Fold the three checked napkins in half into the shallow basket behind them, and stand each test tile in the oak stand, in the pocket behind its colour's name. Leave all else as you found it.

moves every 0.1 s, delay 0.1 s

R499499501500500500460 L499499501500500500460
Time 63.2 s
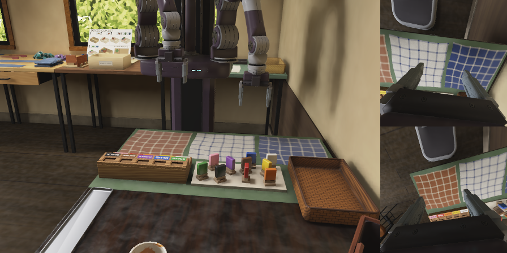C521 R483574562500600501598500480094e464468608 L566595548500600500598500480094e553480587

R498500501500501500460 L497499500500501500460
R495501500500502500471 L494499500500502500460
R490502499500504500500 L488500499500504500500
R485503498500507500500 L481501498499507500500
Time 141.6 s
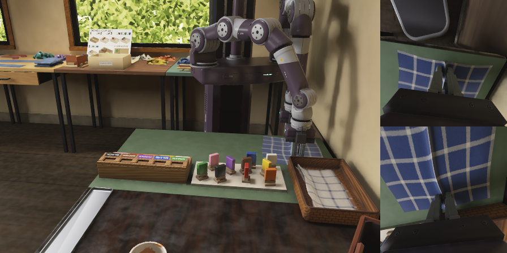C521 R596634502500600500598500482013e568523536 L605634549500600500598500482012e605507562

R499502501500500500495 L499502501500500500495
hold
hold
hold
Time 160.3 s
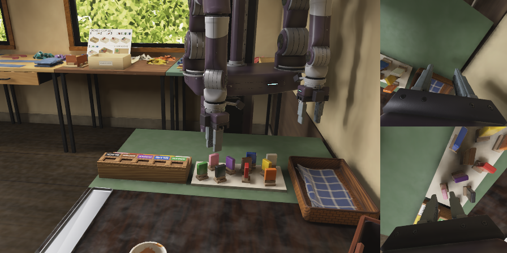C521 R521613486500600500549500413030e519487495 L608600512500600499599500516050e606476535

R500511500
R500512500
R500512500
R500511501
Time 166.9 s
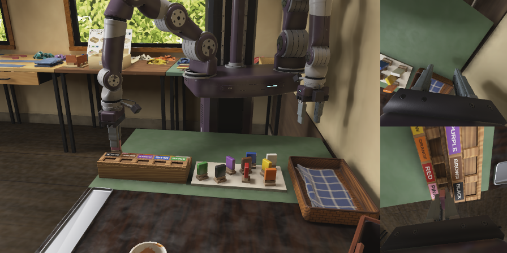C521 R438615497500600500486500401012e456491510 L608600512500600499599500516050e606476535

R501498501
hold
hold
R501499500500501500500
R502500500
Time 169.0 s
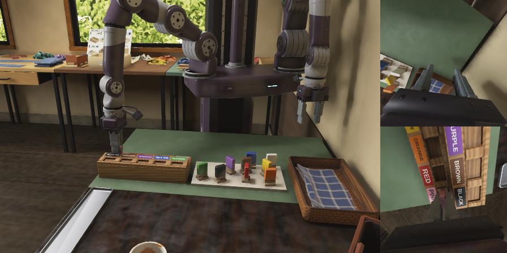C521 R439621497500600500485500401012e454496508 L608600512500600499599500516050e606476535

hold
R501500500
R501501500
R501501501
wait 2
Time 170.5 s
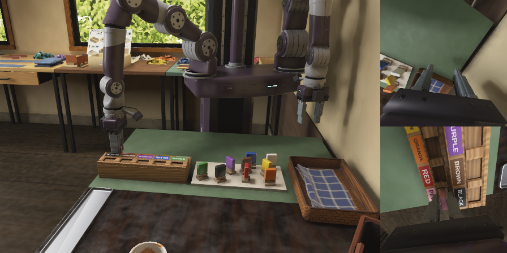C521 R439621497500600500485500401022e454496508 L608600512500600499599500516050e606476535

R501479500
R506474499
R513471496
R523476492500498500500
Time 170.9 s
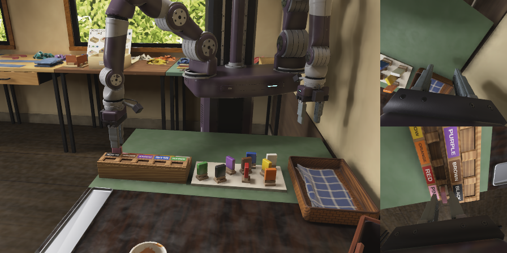C521 R440613497500600500485500401028e458489510 L608600512500600499599500516050e606476535

R534487488500496500500
R540496486500494500500
R542499485500492499500
R543500486500491499500
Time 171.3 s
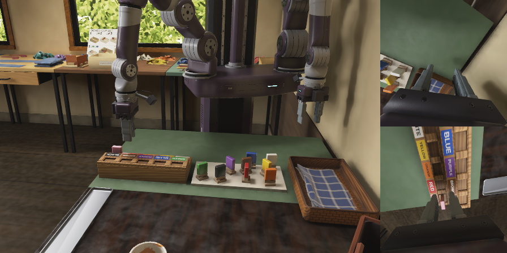C521 R453607492499600500490500400028e468482506 L608600512500600499599500516050e606476535

R542501486500491499500
R542500485500491499500
R543500485500490499500
R543500486499489500500
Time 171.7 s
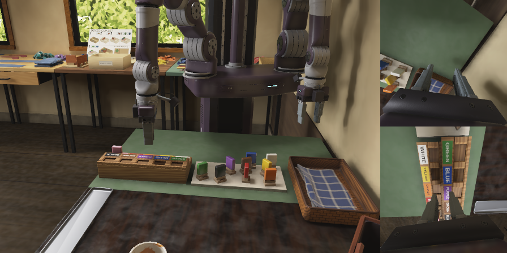C521 R470607485500600500504501400028e480481499 L608600512500600499599500516050e606476535

R543500486499489500500
R543500486500490499500
R543501486500490499500
R543501485500490499500
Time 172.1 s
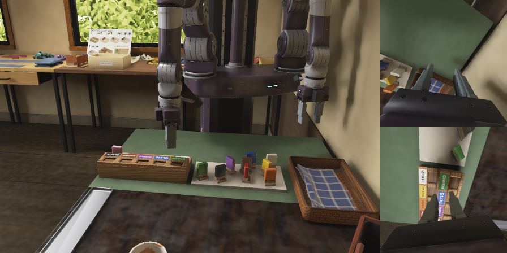C521 R488607479499600500519500402028e493481493 L608600512500600499599500516050e606476535

R543500485499490499500
R542500486499490499500
R541500487500491499500
R539501487500493499500
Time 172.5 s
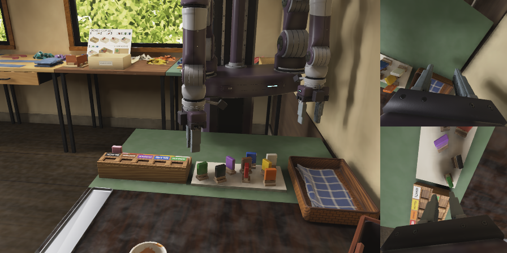C521 R504607473500600500531500405028e507482489 L608600512500600500599500516050e606476535

R537503488500494499500
R531506490499496499500
R524510492499497499500
R515511495
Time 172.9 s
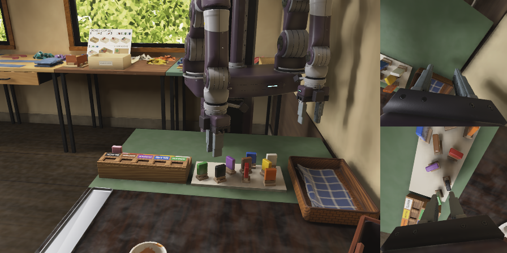C521 R521609467500600500541500409028e519485487 L608600512500600499599500516050e606476535

R507510498
R502506499
hold
R500500501
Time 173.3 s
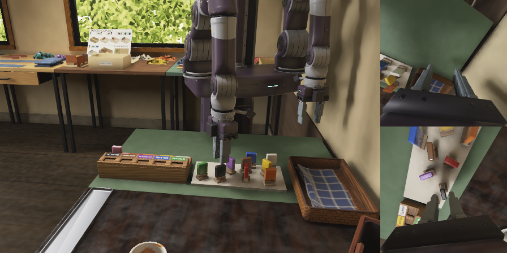C521 R525613466500600500543500410028e522488485 L608600512500600499599500516050e606476535

hold
hold
hold
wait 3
R499501501
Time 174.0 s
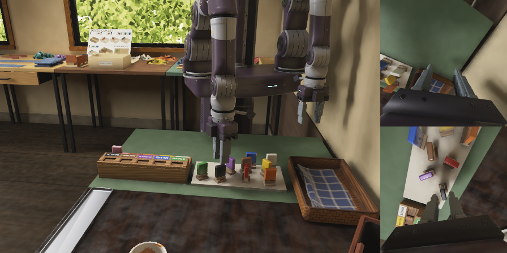C521 R525613466500600500543500410028e522489485 L608600512500600499599500516050e606476535

R499502501
R499505501
R499508500
R499510500
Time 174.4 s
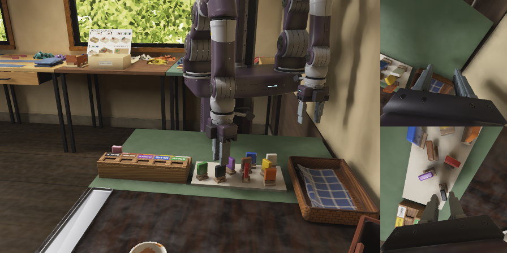C521 R525615466500600500543500410028e522490484 L608600512500600499599500516050e606476535

R500511501
R500512501
R500512501
R500509501
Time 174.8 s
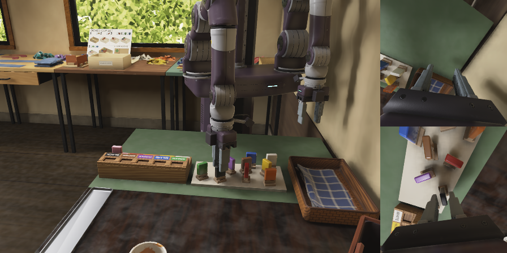C521 R525621466500600500543500410028e522494481 L608600512500600499599500516050e606476535

R500505501
hold
R500500501
R500499501500500500496
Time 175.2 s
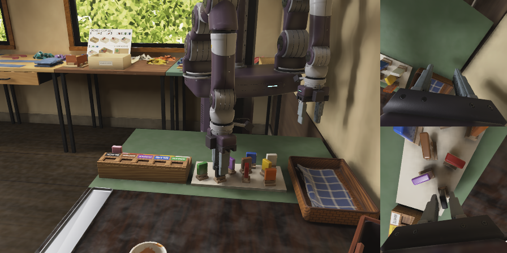C521 R525623466500600500543500410028e522497479 L608600512500600499599500516050e606476535

hold
R500499500500500500496
hold
R500499501500500500496
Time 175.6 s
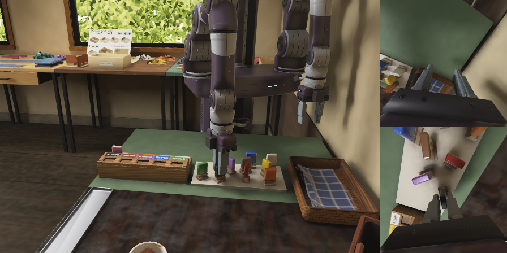C521 R525623466500600500543500410020e522497479 L608600512500600499599500516050e606476535

hold
R500499501500500500496
hold
R500500500500500500497
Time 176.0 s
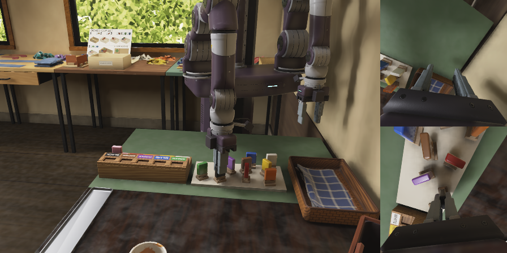C521 R525623466500600500543500410013e522497479 L608600512500600499599500516050e606476535

hold
R500500500499500500497
R499500501499500500497
R499500501500500500497
R500500501500500500497
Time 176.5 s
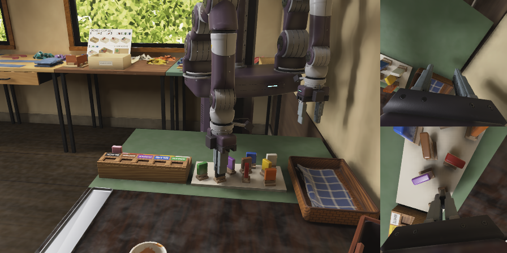C521 R525623466500600500543500410012e522497479 L608600512500600499599500516050e606476535

R500500501500500500497
R500500501500500500497
R500500501500500500497
R500499501500500500497 Le500498493
R500495501499500500497
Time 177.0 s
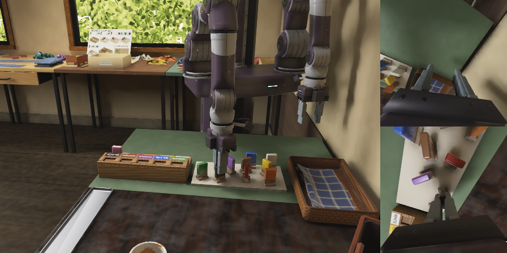C521 R525623466500600500543500410012e522497479 L608600512500600499599500516050e606476535

R500490500499500500497
R500482501500500500497 L500500501500499500500
R499473501500500500497
R498466501500500500497 L500499501500500500500
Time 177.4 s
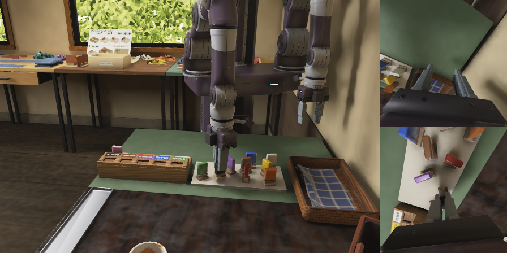C521 R525619466500600500543500410012e522493481 L608600512500600500599500516050e606476533

R495463502500501500497
R483467503500503500497
R470475505501506500497
R461486507501508500497
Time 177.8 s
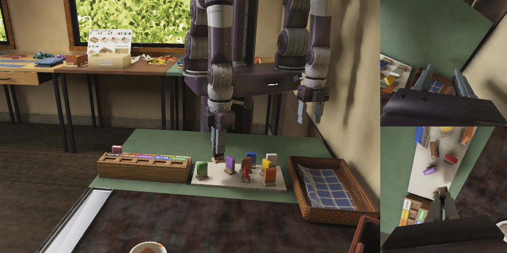C521 R523606466500600499542499409012e518481489 L608600512500600500599500516050e606476533

R457495508500509501497
R454499508500510501497
R454499508501511501497
R454499508501511501497
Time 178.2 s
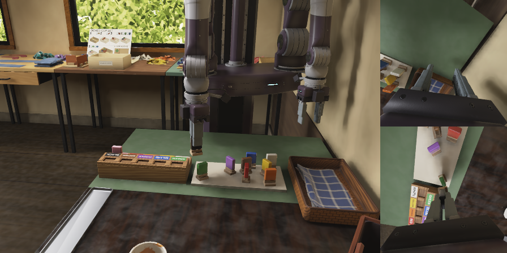C521 R504601469501600499529499404012e505477493 L608600512500600500599500516050e606476533

R454500509500511501497
R453500509500512501497
R454499508500512501497
R454499508500511501505
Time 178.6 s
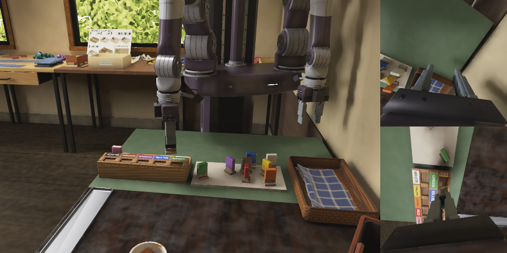C521 R484601472501600500512500401012e492478495 L608600512500600500599500516050e606476533

R454500508500510501500
R454500508500510501500
R455500509500510501500
R455500509500509501500
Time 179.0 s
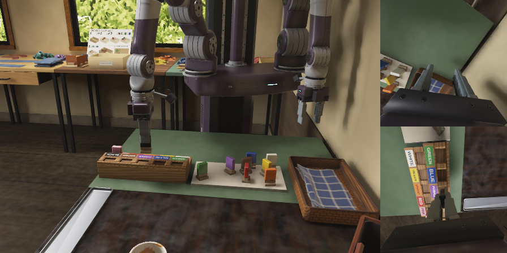C521 R464601475501600500497500400012e480480499 L608600512500600500599500516050e606476533

R456501508500507501500
R459503507500504501500
R464505507500502501500
R472509505
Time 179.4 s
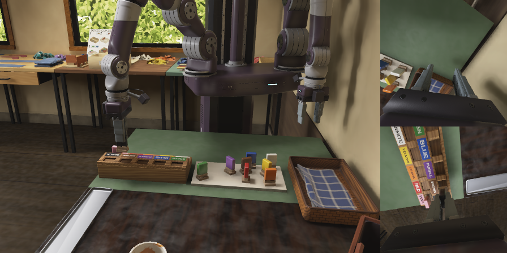C521 R448602478501600500487500401012e469484503 L608600512500600500599500516050e606476533

R480512504
R489511503
R496508501
R500504501
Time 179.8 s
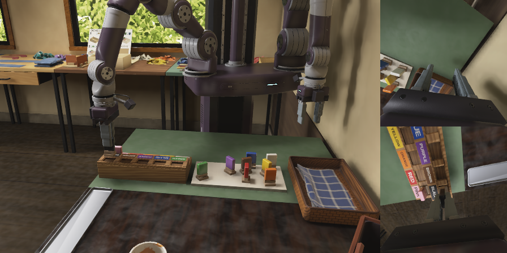C521 R436607480501600500486500401012e463489504 L608600512500600500599500516050e606476533

hold
hold
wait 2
R500499501
R499500501
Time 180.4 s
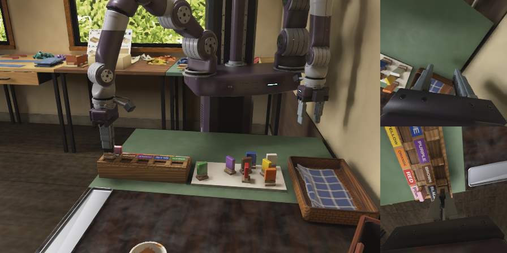C521 R436608480500600500486500401012e462490503 L608600512500600500599500516050e606476533

R499501501
R500502501
R500503501
R500504500
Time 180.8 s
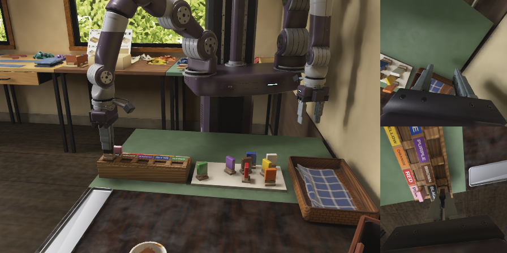C521 R436609480500600500486500401012e461491503 L608600512500600500599500516050e606476533

R500505500
R500506501
R501505501
R501503501
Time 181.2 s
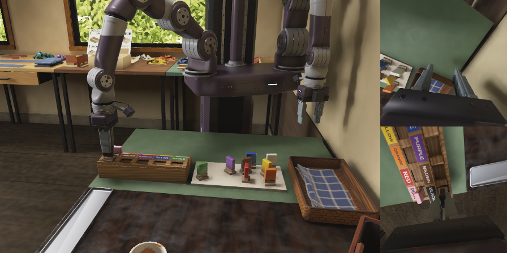C521 R436612480500600500486500401012e460493502 L608600512500600500599500516050e606476533

R501503501
hold
hold
R501502501500500500510
R501500501
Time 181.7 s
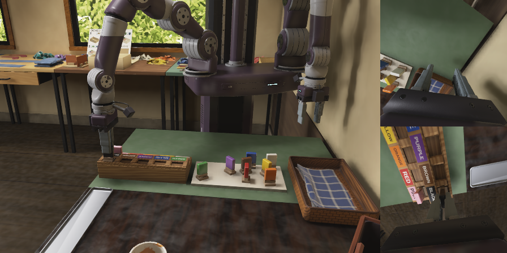C521 R436612480500600500486500401012e460493502 L608600512500600500599500516050e606476533

hold
R501497501
R501495501
R501492501500500500506
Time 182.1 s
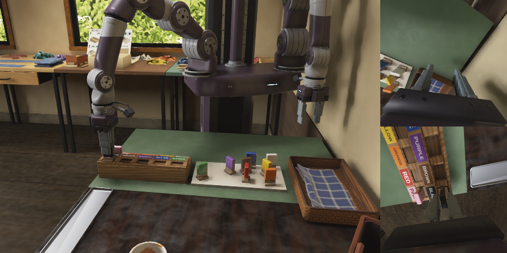C521 R436613480500600500486500401022e460493502 L608600512500600500599500516050e606476533

R501488501
R501484501
R504479500
R509477499
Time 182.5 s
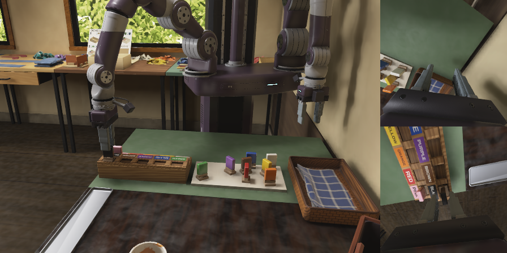C521 R436608480500600500486500401028e462490503 L608600512500600500599500516050e606476533

R520483498500499500500
R530491497500497500500
R535497497500493500500
R537500496500490500500
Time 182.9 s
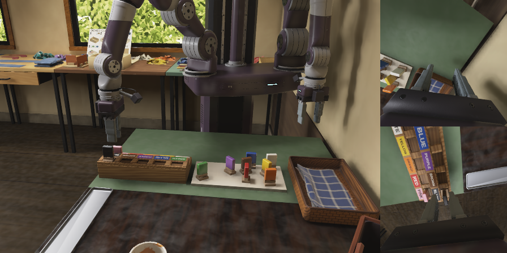C521 R444601479500600500488500401028e468483504 L608600512500600500599500516050e606476533

R537501496500487499500
R537501496500486499500
R538502496500485500500
R538502496500484500500
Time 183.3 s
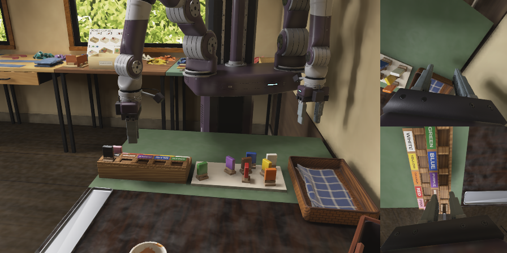C521 R459602477500600500506500400028e477481501 L608600512500600500599500516050e606476533

R538502496500482499500
R538501496500482499500
R538501496500481499500
R538502496500481499500
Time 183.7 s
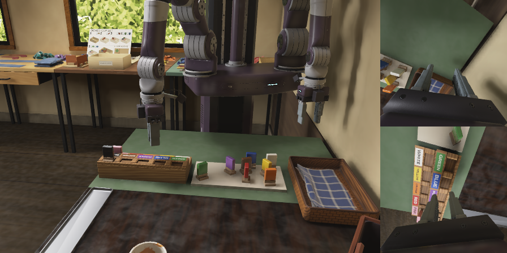C521 R475603475500600500531500405028e486480497 L608600512500600500599500516050e606476533

R538502496500481500500
R537502496499481500500
R538502496499480499500
R538502496500480499500
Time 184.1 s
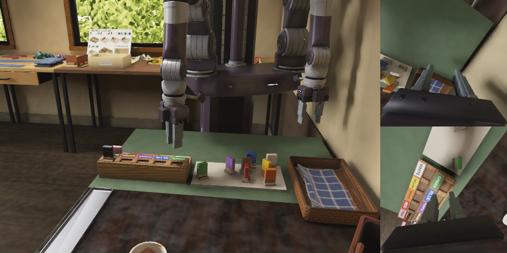C521 R491604473499600500556501417028e497480493 L608600512500600500599500516050e606476533

R538502496500481499500
R538502496500481499500
R538502495500481499500
R537502496500482499500
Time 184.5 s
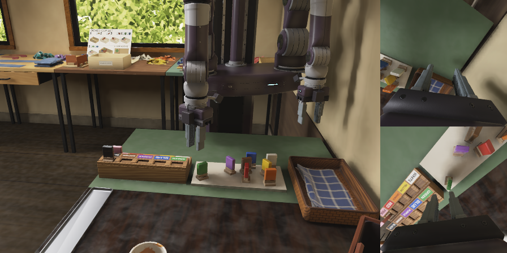C521 R507605471500600500578500437028e509480491 L608600512500600500599500516050e606476533

R537502496500483499500
R538502495499484499500
R537502496499485499500
R535502496500486500500
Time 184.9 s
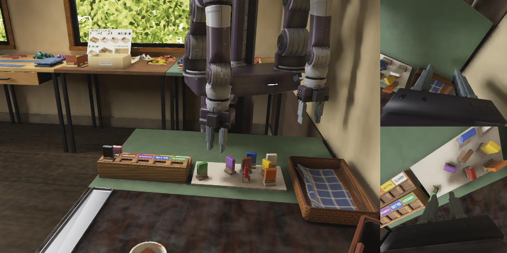C521 R523606469500600500591500459028e520482490 L608600512500600500599500516050e606476533

R533503496500488500500
R531504496500490499500
R527506497500492499500
R523507498500494499500
